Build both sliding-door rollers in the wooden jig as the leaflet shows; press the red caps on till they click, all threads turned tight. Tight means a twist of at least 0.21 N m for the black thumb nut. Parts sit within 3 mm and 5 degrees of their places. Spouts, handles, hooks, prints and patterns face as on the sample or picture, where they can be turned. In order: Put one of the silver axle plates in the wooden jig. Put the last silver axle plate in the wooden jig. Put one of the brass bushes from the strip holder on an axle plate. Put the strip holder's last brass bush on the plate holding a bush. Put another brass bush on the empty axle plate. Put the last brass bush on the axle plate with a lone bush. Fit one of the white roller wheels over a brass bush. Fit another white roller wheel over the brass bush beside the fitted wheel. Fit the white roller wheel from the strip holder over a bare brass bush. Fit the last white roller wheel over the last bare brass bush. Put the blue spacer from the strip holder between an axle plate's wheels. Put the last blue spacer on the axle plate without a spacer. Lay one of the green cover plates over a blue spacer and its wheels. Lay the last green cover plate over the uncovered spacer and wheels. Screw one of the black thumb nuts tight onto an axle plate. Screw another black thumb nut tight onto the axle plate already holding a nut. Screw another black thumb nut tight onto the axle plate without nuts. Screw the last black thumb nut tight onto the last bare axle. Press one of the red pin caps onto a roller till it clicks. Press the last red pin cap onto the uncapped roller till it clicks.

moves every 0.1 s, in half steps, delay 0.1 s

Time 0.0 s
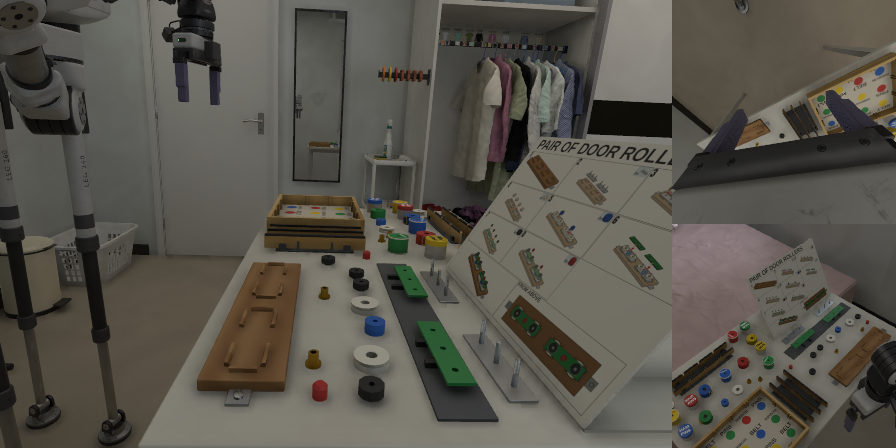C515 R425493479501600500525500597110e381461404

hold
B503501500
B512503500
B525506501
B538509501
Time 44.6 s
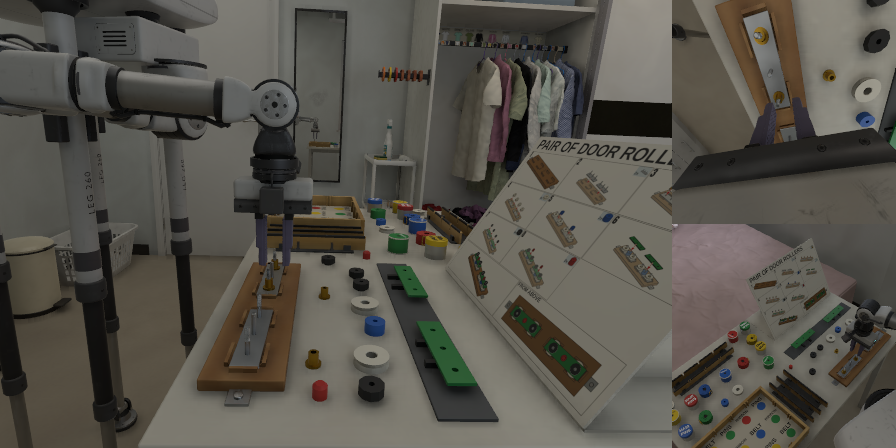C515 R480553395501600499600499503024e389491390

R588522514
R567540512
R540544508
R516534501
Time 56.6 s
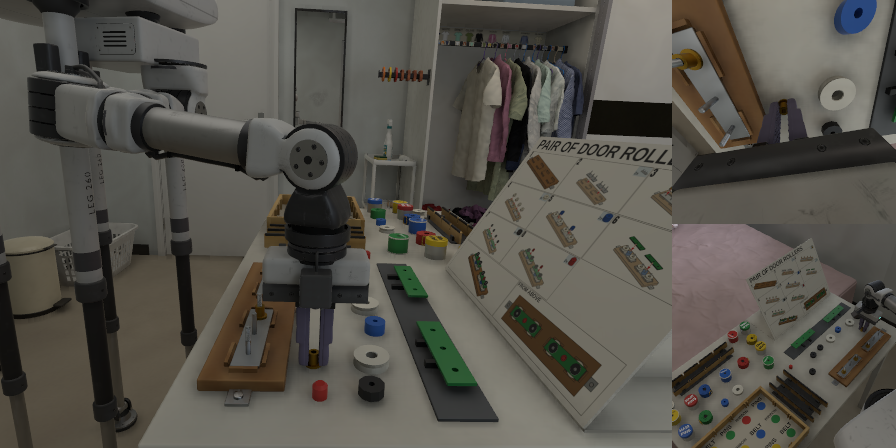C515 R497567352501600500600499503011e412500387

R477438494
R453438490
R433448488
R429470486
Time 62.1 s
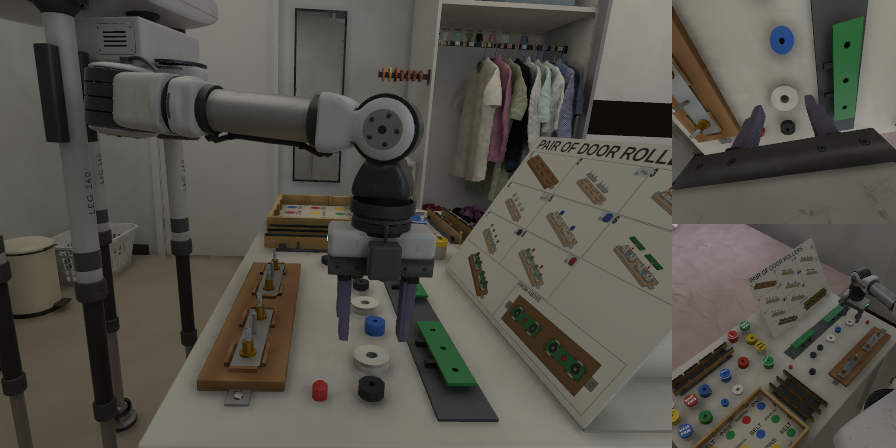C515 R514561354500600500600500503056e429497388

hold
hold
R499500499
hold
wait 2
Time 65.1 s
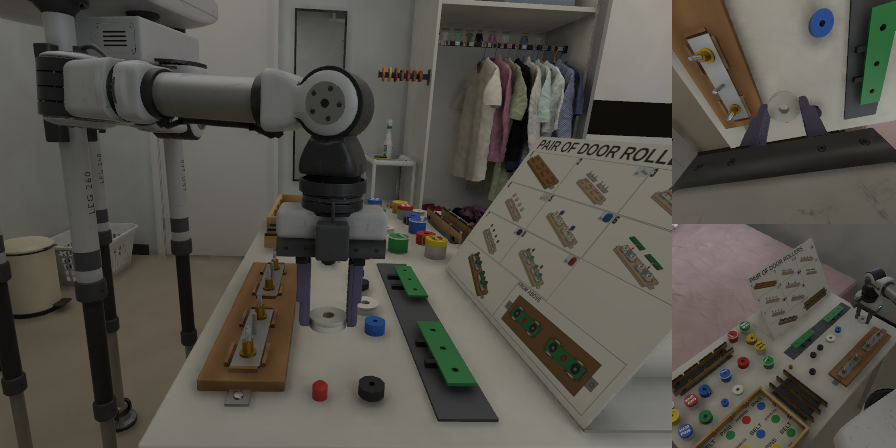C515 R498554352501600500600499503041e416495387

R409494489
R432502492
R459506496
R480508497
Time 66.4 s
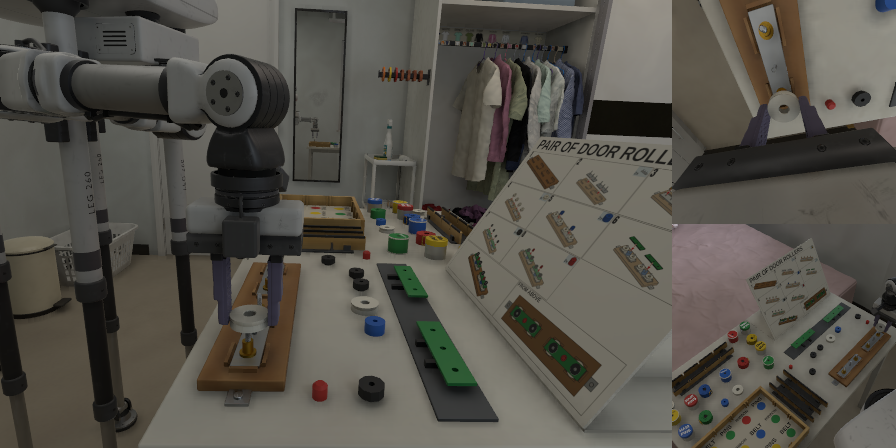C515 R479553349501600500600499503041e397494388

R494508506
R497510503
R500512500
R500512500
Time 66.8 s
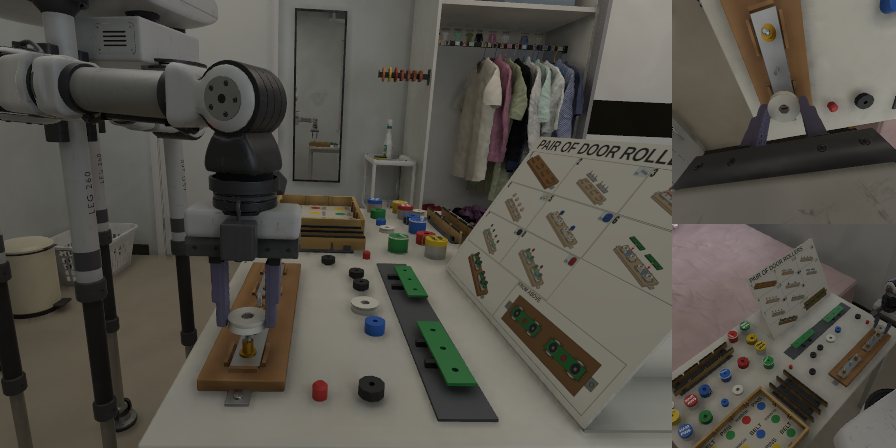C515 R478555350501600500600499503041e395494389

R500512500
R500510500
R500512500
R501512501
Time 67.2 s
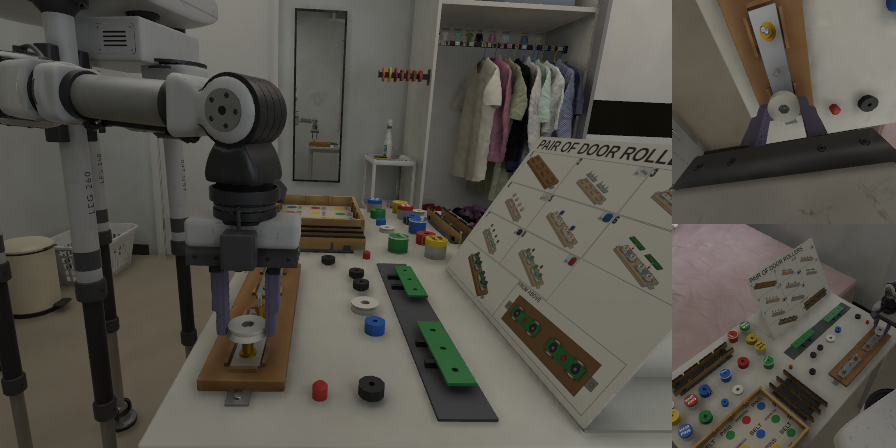C515 R478557350500600500600500503041e396495388

R501512501
R500512500
R500512500
R500500500
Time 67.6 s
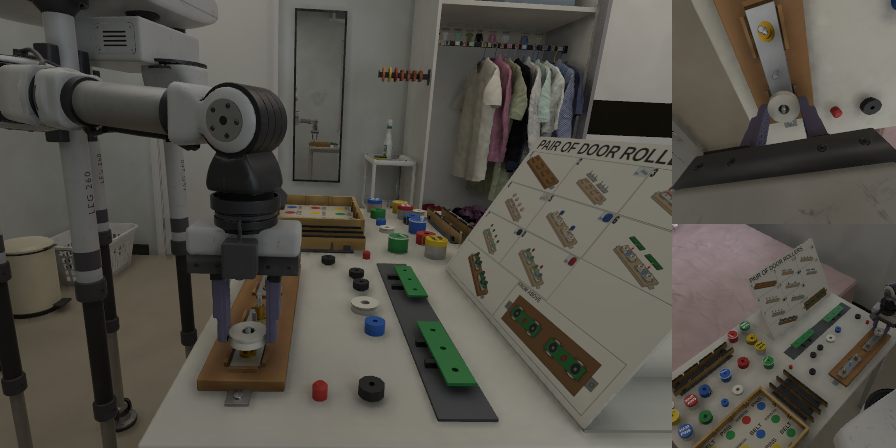C515 R478559350501600500600499503041e396496388

hold
hold
hold
hold
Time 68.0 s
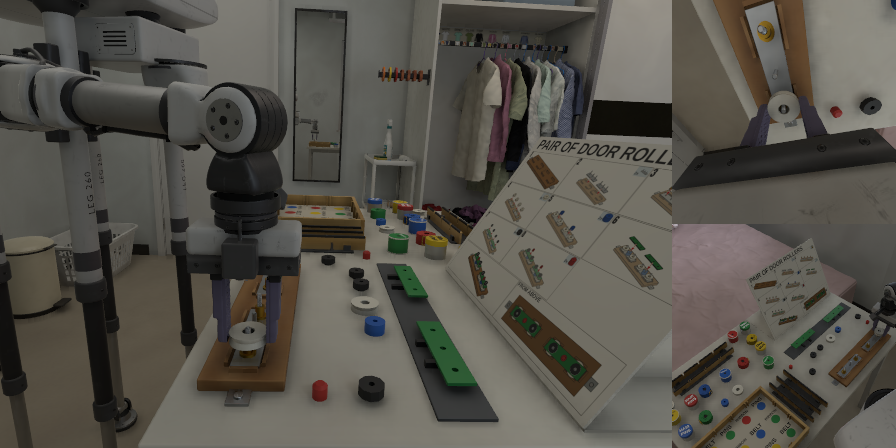C515 R478559350501600500600499503041e396496388

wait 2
R499502499
hold
R496502499
hold
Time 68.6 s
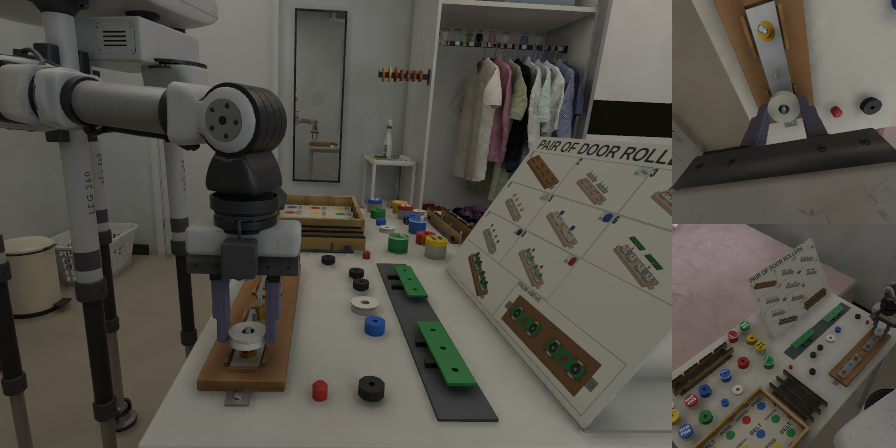C515 R478559350501600500600499503041e396496388

R497500497
hold
R499502499
hold
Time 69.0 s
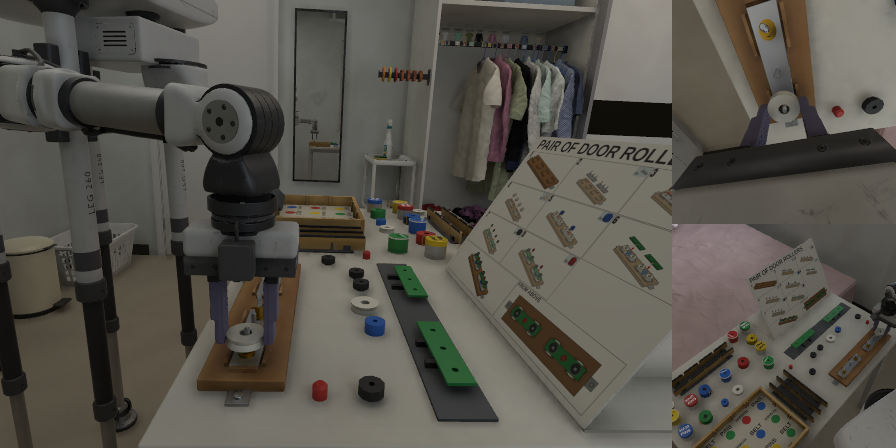C515 R478560349501600500600499503041e395496388

R501504501
R501506501
R501508501
R501510501
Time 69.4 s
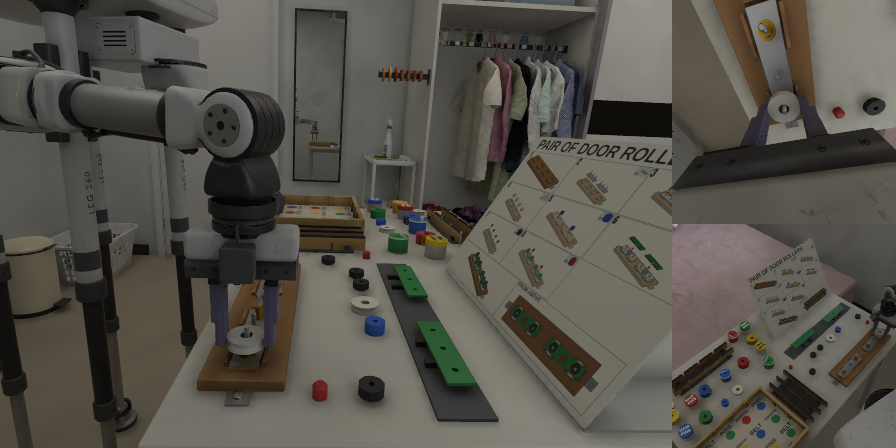C515 R478561349500600500600500503041e395497388

R501512501
R501512501
hold
R500502500
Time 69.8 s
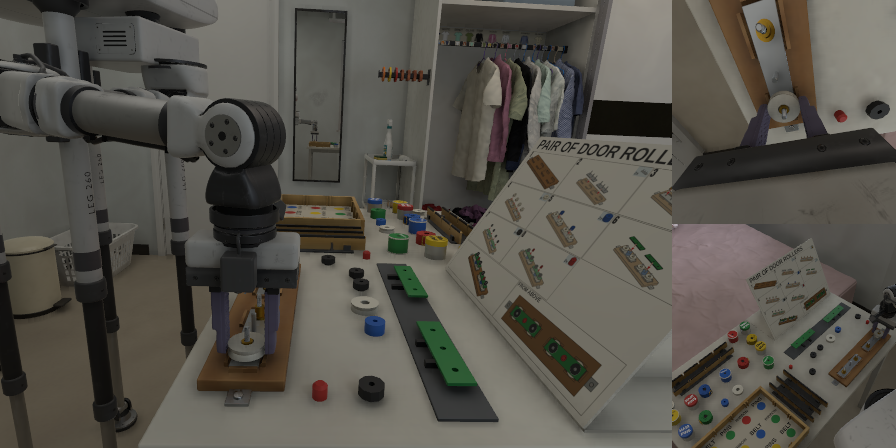C515 R478563350500600500600500503041e396498388

hold
hold
R500502500500500500511
hold
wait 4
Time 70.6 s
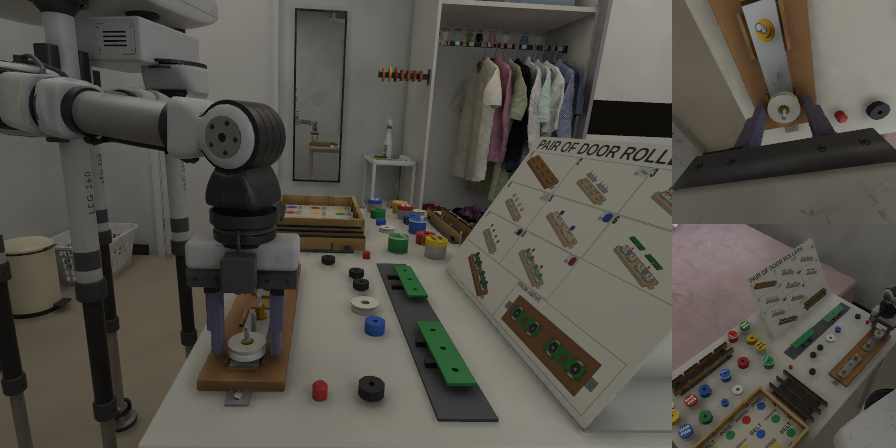C515 R478563350500600500600500503052e395498388

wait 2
R501490499
R501478501
R513464513
R526458528
R548464551
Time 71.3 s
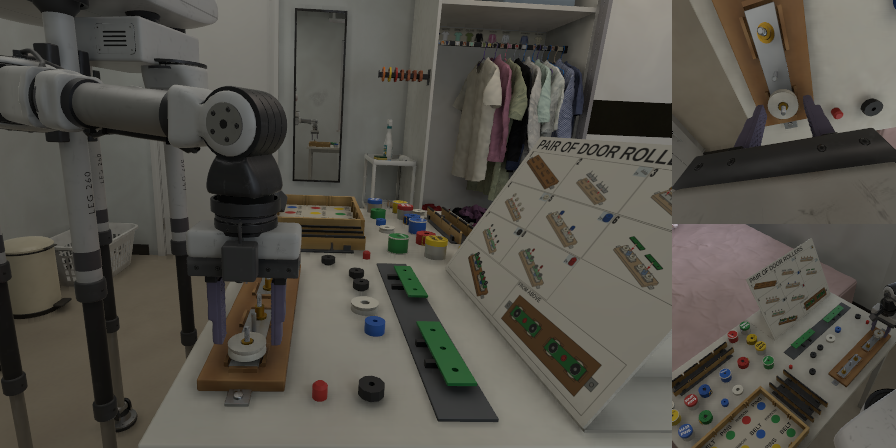C515 R479559350501600500600499503052e396496388

R564476569500500500504
R574486579
R577494582
R578500583
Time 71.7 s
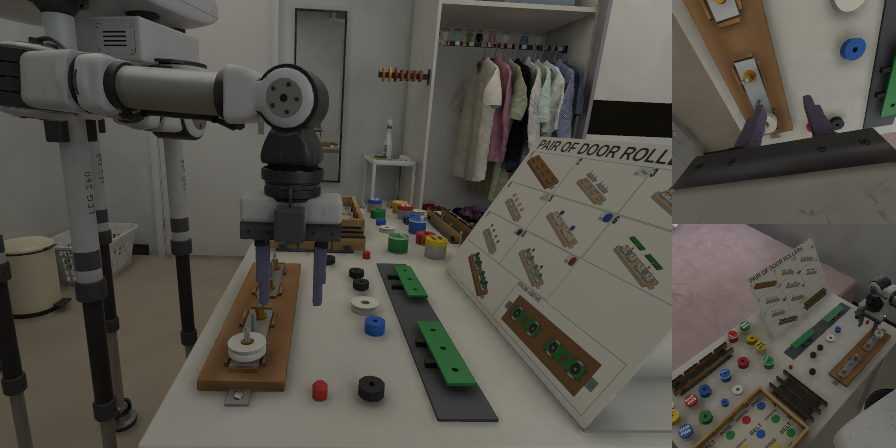C515 R489553361501600500600499503052e403492388

R577506582
R574516579
R567528572
R550536555
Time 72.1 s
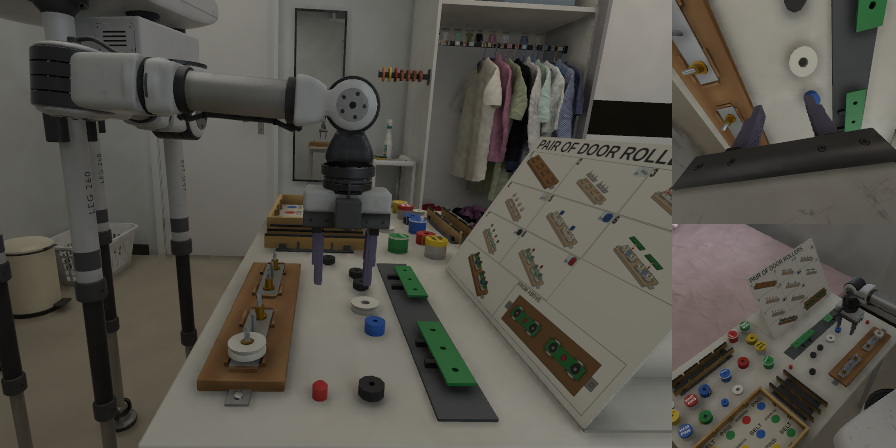C515 R505554378500600500600500503056e416492387

R531538534
R514530514
R506520506
hold
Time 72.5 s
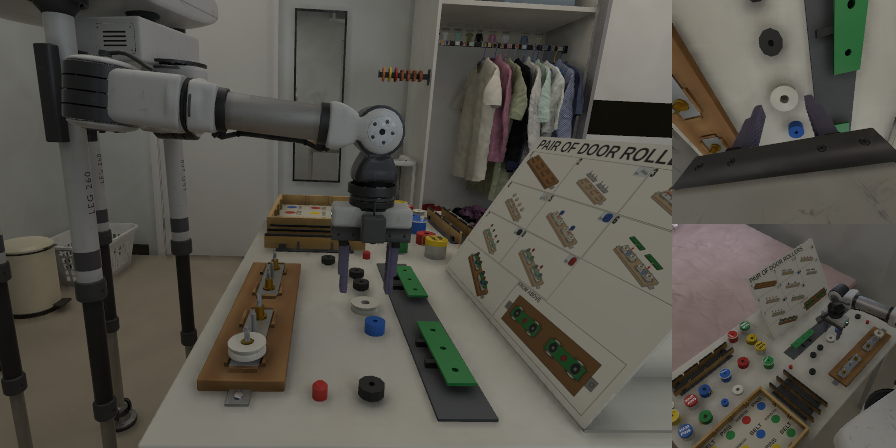C515 R514561389500600500600500503056e423496388

hold
hold
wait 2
R500506500
R500514500
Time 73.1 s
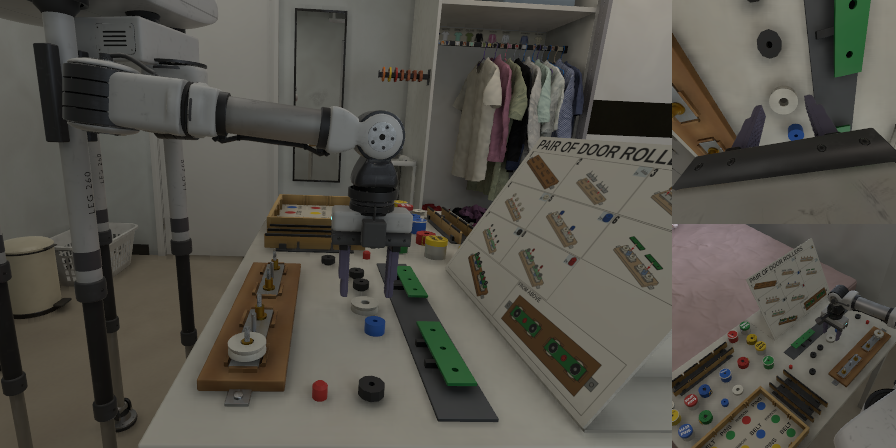C515 R514563389501600500600499503056e423496388

R500522500
R500526500500500500460
R500520500500500500460
R500512500500500500460
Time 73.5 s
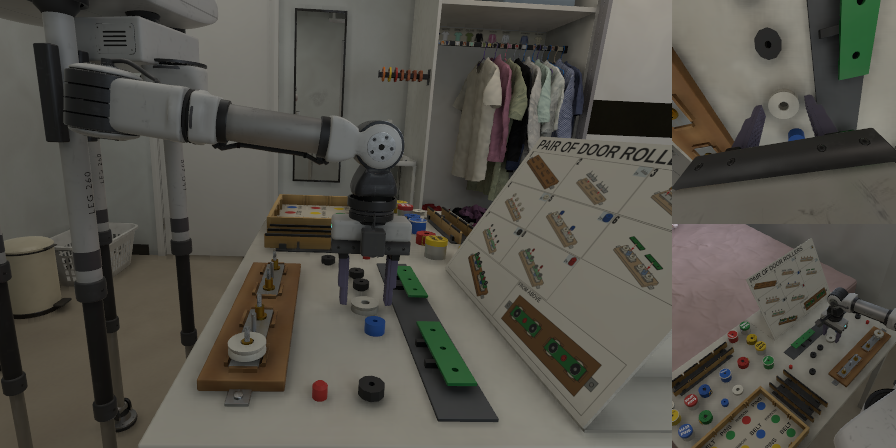C515 R514566389501600500600499503056e423498387

hold
R500502500500500500460
R500500500500500500490
R500500500500500500490
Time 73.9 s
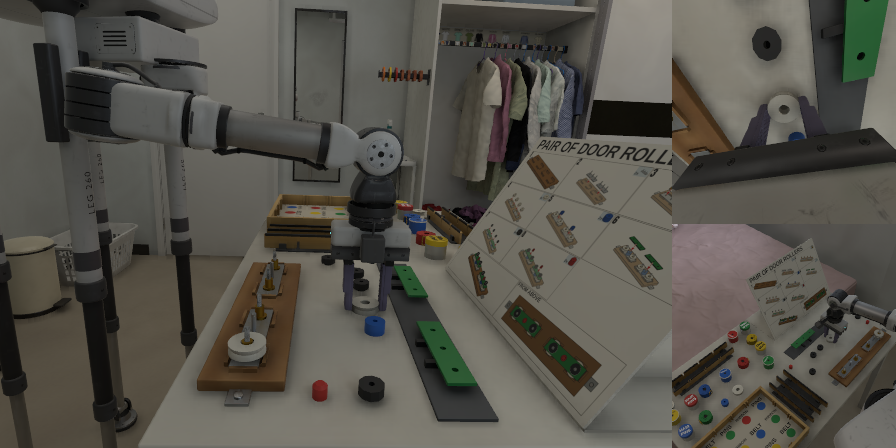C515 R514568389501600500600499503040e424499387

R500500500500500500490
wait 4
R500490500
R496478499
R486462492
R472450486
R449446475
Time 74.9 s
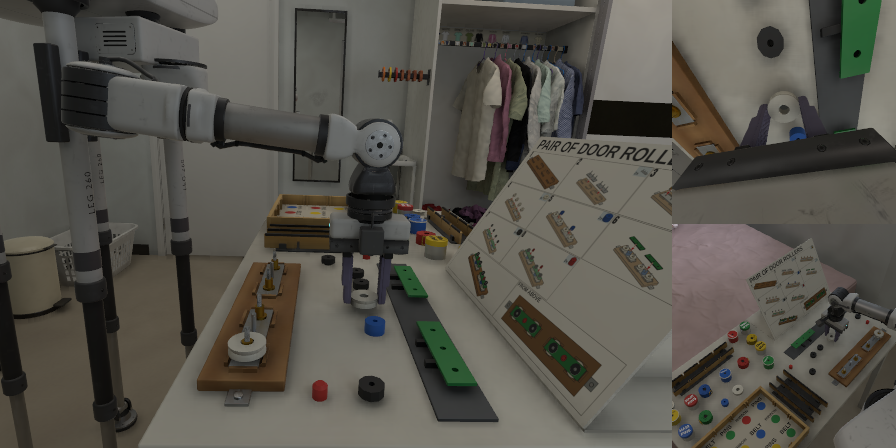C515 R513564388501600500600499503040e422497387

R428452465
R414464454e414486502
R409478452e414496505
R409488455
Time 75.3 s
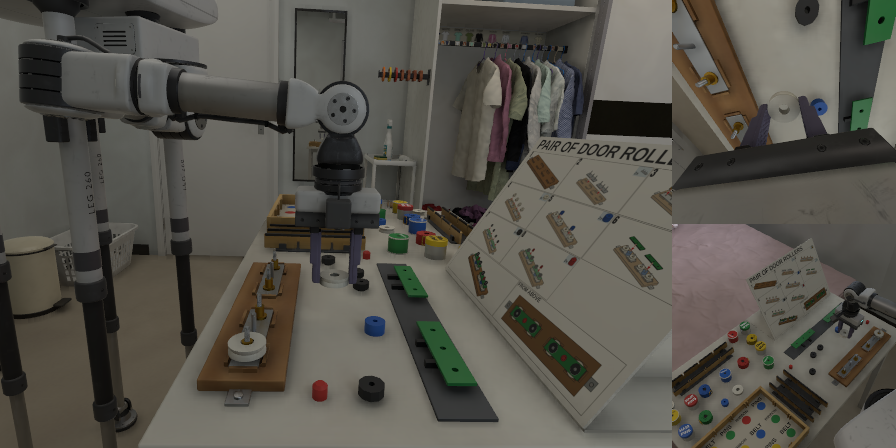C515 R500554381501600500600499503040e408492387

R415494458
R431500465
R450504473
R472506486
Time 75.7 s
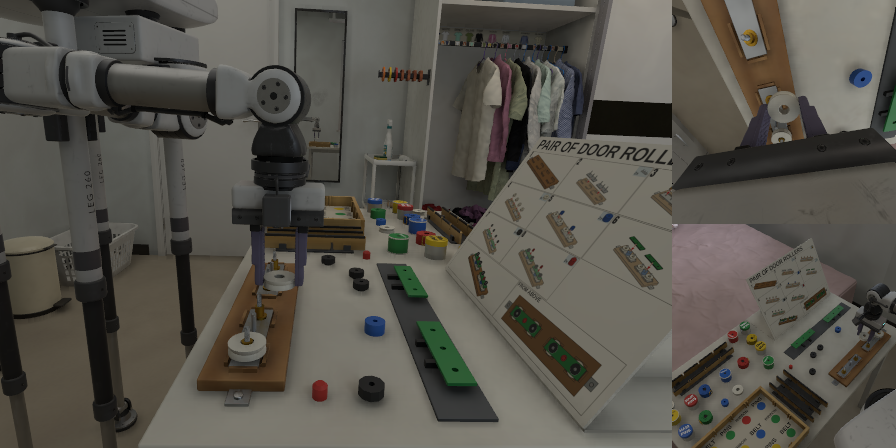C515 R482552372501600500600499503040e392491389

R487506493
hold
R499502499
hold
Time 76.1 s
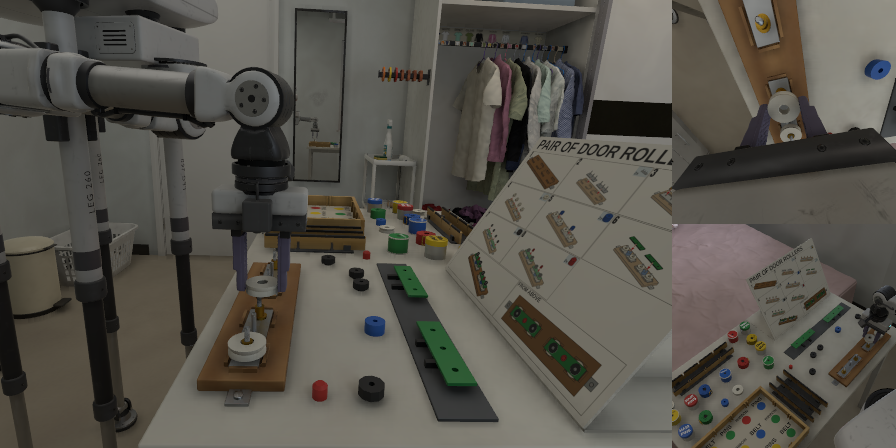C515 R479553370500600500600500503040e389492390

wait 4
R499502501
R496504504
R494506506
R497510503
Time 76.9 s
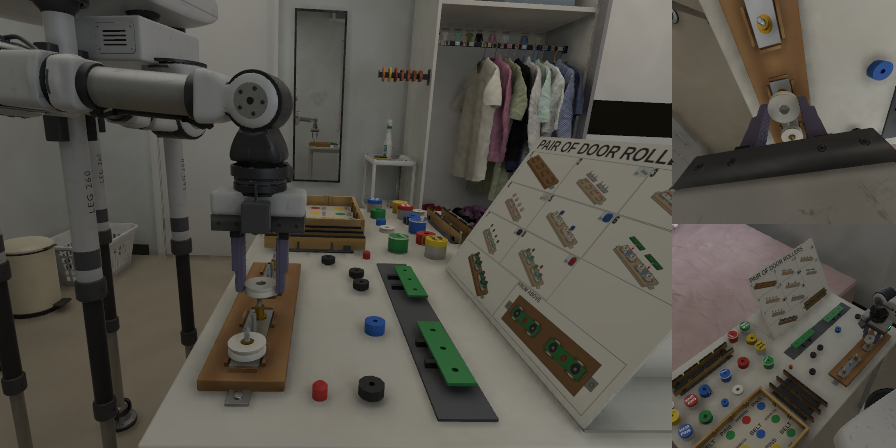C515 R478554371500600500600500503040e389492390

R499512501
R500512500
R500512500
R500512500
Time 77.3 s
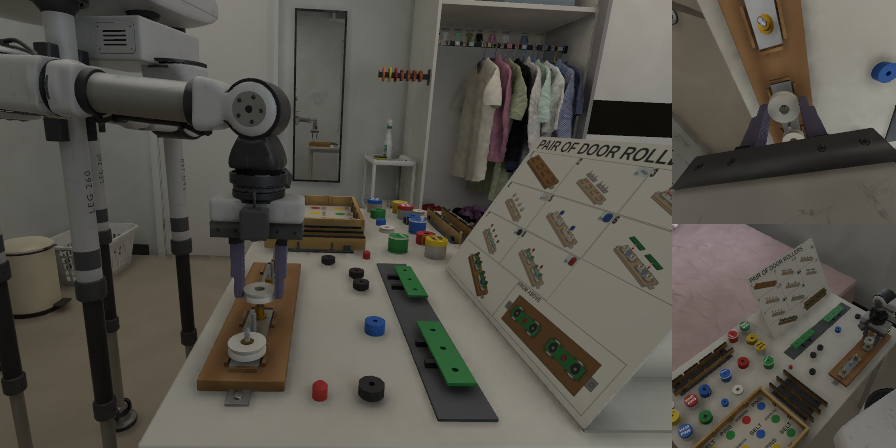C515 R478557371500600500600500503040e388493390

R500512500
R500510500
R500512500
R500512500
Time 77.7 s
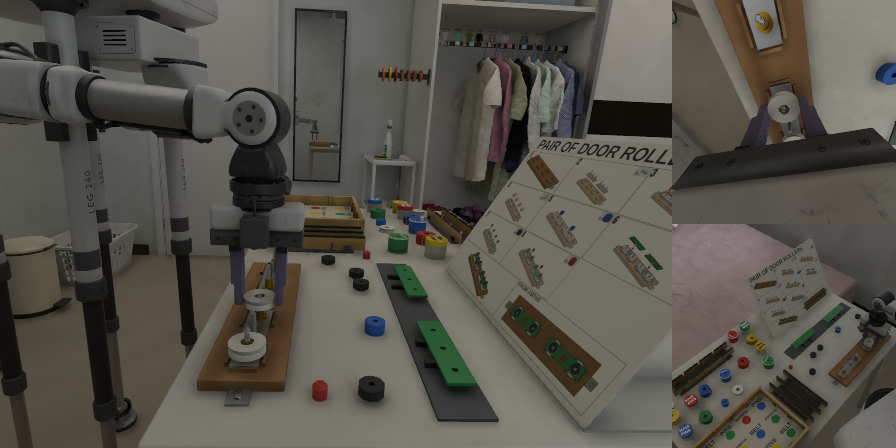C515 R478559371500600500600500503040e388494390

R500512500
R500512500
R500512500
R501512501
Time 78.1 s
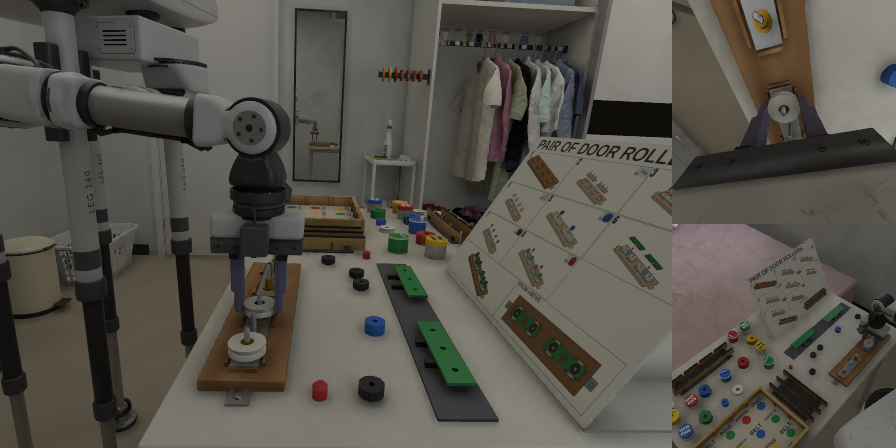C515 R477562371500600500600500503040e388496390

R501510501
hold
hold
R500500500
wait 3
R500500500500500500512
hold
hold
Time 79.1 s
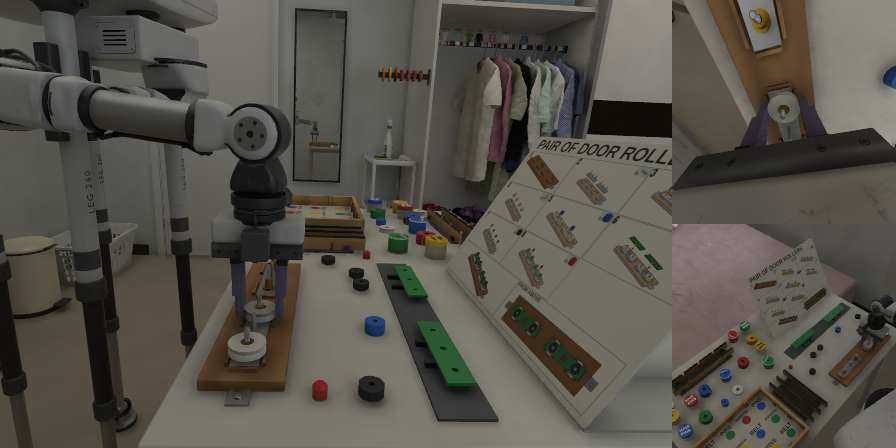C515 R478563371500600500600500503040e389496390

hold
hold
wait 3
R500490500501500499500
R500478503
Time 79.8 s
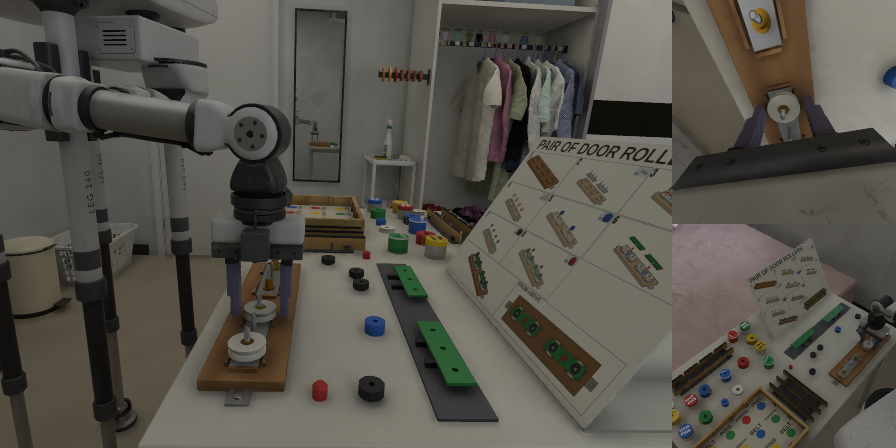C515 R478563371500600500600500503052e389496390

R504460510
R511448525
R526452556
R537466582500500500504
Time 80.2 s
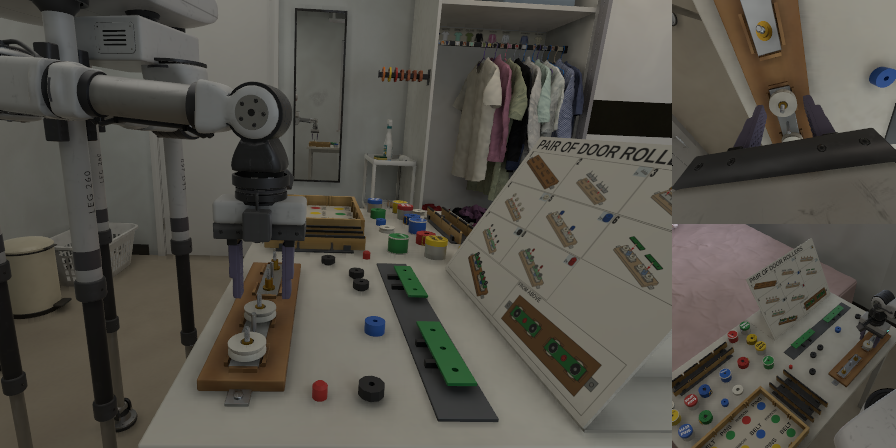C515 R479556374501600500600499503052e389493390

R546484599
R547492603
R549498604
R549500604
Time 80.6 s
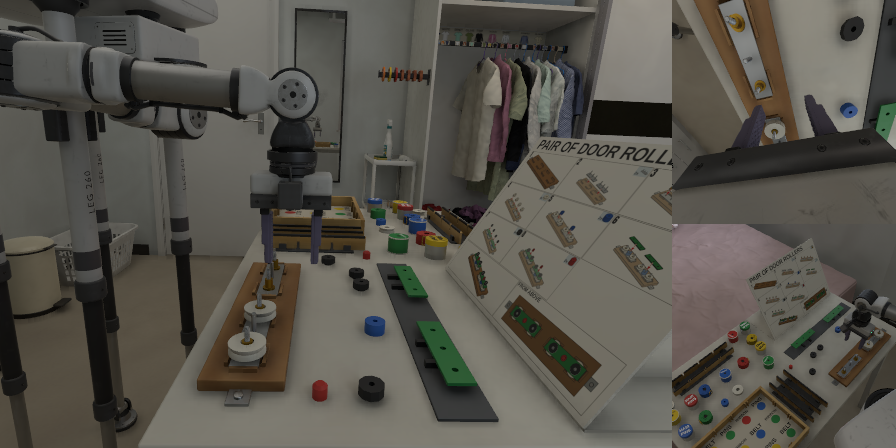C515 R487551393501600500600499503056e396489389

R549500604
R546500604
R547500606
R549500604
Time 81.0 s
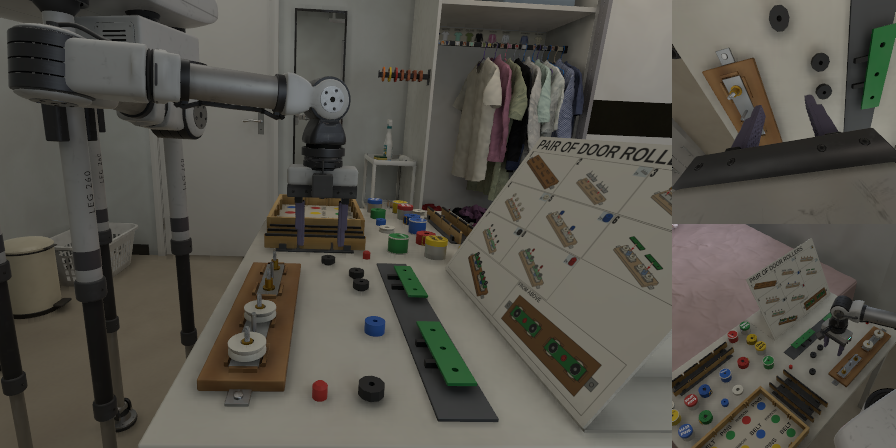C515 R497551414501600500600499503056e409487388

R549500604
R547500603
R547500603
R547500603
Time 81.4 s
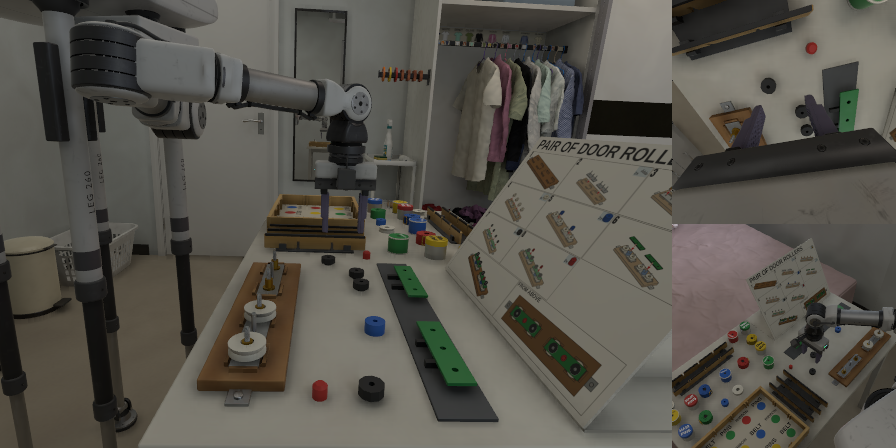C515 R507551436501600501600499503056e428486389

R549500604e601502532
R549498604500500500500e603506541
R549500604
R549500602
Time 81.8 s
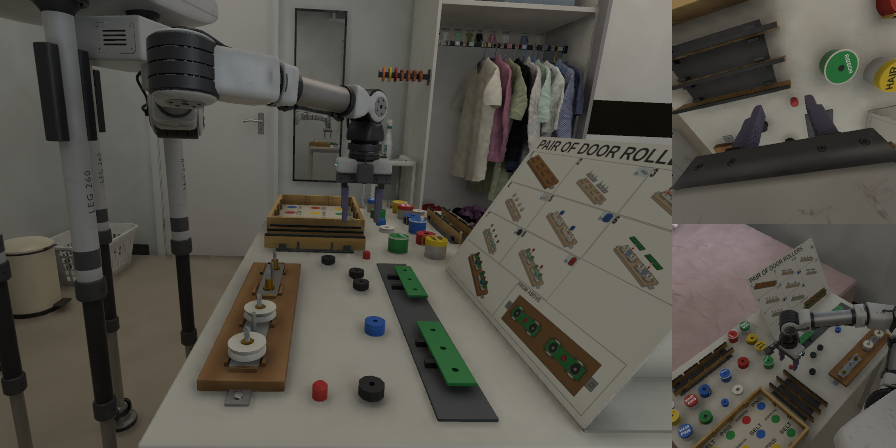C515 R517551458501600501600499503056e450486396

R547502603
R549502604
R549506604
R547512603
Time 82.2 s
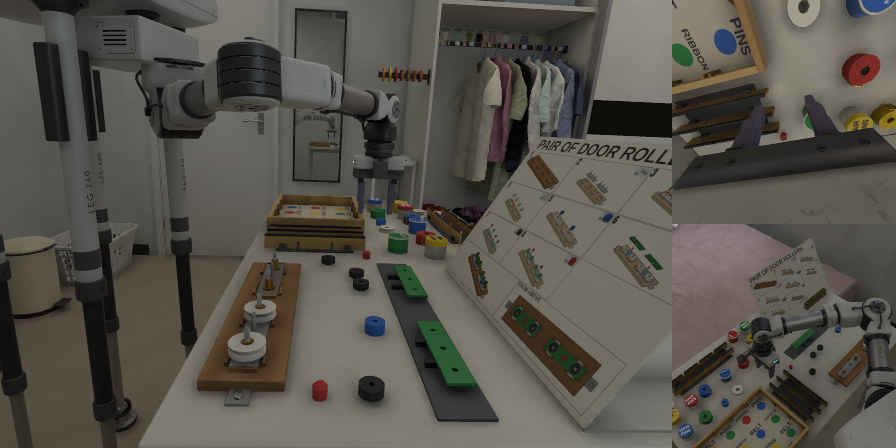C515 R527551480501600501600499503056e470486409

R544522595
R539532583
R526542556
R513546530
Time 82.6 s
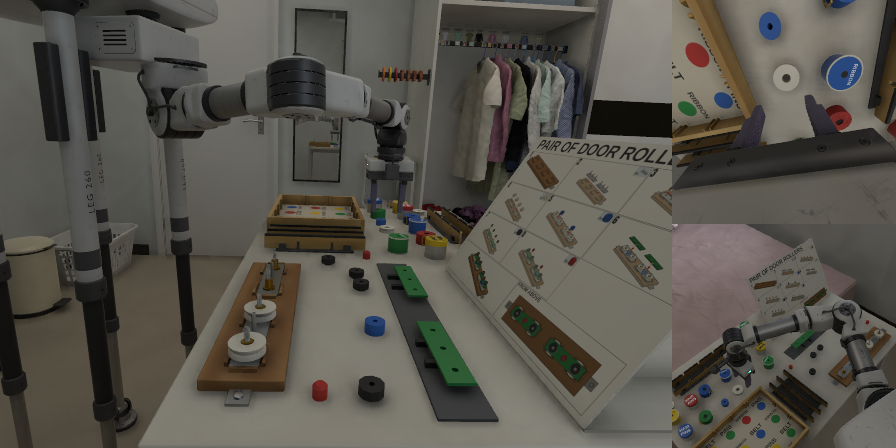C515 R535554498501600501600499503056e485489424

R506534508
R501520501
hold
hold
